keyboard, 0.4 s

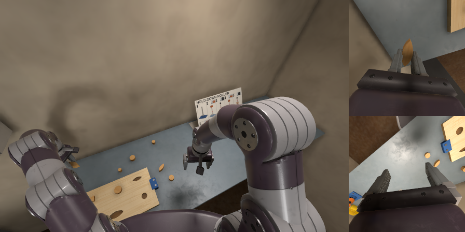R 107 612 306, 1 100 -1, -100 1 -5, 94. L -576 750 383, 1 100 0, -13 0 -99, 26. Base. Camera 859, 1 70 72, 100 -1 0

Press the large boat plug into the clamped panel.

R> d4 r1 s3 L> d4 r3 s3 x10 B -55 -80 1.6
